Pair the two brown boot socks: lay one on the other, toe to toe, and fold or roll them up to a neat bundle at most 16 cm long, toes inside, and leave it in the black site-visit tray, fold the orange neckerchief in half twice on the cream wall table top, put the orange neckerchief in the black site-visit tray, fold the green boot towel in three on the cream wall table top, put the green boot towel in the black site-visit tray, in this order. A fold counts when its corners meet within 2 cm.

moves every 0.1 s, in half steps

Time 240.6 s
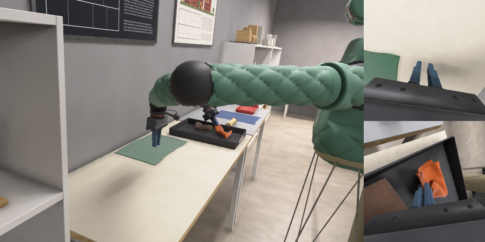C516 R576644724557578475562439452003e652547694 L480614539500600500459500409017e511524421

R486526503497482527500
R487526505498484524500
R489520504498486522500
R493510499
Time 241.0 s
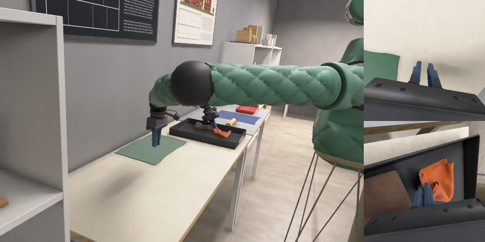C516 R573650726546586479577449461003e656548695 L479614539500600500459500409017e511524421

R499500498500496504500
hold
hold
R501498497501500502512
hold
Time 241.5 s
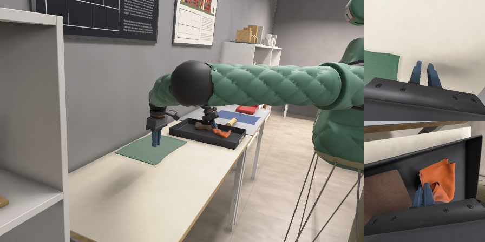C516 R573650726546587479577450461003e656548695 L479614539500600500459500409017e511524421

hold
hold
R500492500
R493482504e462500489
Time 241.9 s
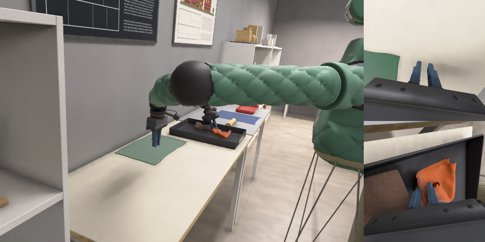C516 R573650726545587480578450461015e656548695 L479614539500600500459500409017e511524421

R486470508501500502500
R483458510504502507500
R489456509507502512500
R502458508511504519500
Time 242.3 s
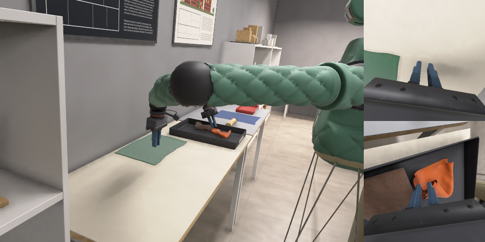C516 R569643728541589482580455459015e658544696 L479614539500600500459500409017e511524421

R516464505515510523500
R528470501517512527500
R529476495516514528500
R527480494515512526500
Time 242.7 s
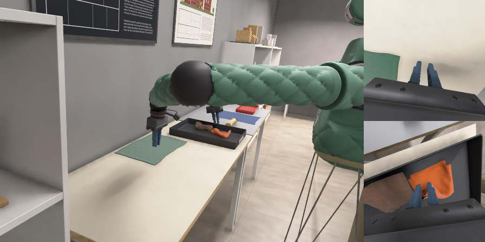C516 R574637729522597490582476449015e677538701 L480614539500600500459500409017e511524420

R519484494512510521500
R511490496504506511500
hold
R499498498500500500500
